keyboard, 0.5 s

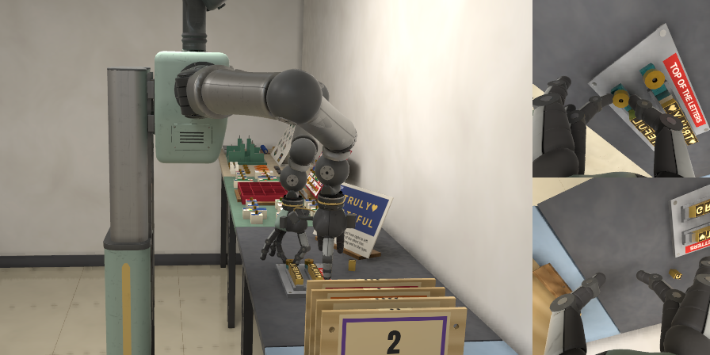R 155 481 1414, 1 100 5, 15 -5 99, 45, tips 0 -32 145, 23 103 129, 0 30 147, -23 101 131. L 82 568 1740, -1 100 0, 83 0 -56, 20, tips 0 19 145, 23 -77 145, 0 -18 147, -23 -78 145. Base. Camera 611, 0 19 98, 100 -2 0

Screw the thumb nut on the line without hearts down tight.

L> r10 w1 z8 thumb 0 8 0 middle 0 -11 1
